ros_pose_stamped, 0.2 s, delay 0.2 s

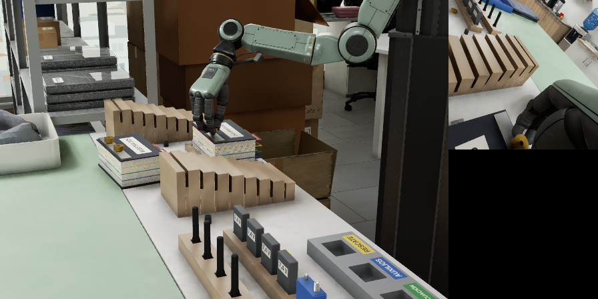R 350 -477 111, 0 1 -100, 99 -10 0, 15, tips 19 39 148, 31 73 150, 8 74 149, -13 50 69. Base. Camera 1785 357 583, -83 -46 -31, -48 87 -1
pose: {position: {x: 0.3499, y: -0.4766, z: 0.1110}, orientation: {x: -0.743, y: -0.670, z: -0.003, w: 0.004}}
gripper: {position: 0.0148}
thumb: {thumb_x: 0.0191, thumb_y: 0.0394, thumb_z: 0.1479}
index: {index_x: 0.0312, index_y: 0.0729, index_z: 0.1503}
middle: {middle_x: 0.0080, middle_y: 0.0737, middle_z: 0.1491}
ring: {ring_x: -0.0134, ring_y: 0.0505, ring_z: 0.0687}
base: {forward: 0.0000, left: 0.0000, turn_left: 0.000}

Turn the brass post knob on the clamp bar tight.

pose: {position: {x: 0.3505, y: -0.4764, z: 0.1107}, orientation: {x: -0.899, y: -0.438, z: -0.001, w: 0.002}}
gripper: {position: 0.0000}
thumb: {thumb_x: 0.0210, thumb_y: 0.0542, thumb_z: 0.1430}
index: {index_x: 0.0293, index_y: 0.0635, index_z: 0.1470}
middle: {middle_x: 0.0080, middle_y: 0.0677, middle_z: 0.1461}
ring: {ring_x: -0.0133, ring_y: 0.0506, ring_z: 0.0684}
base: {forward: 0.0002, left: 0.0000, turn_left: 0.000}
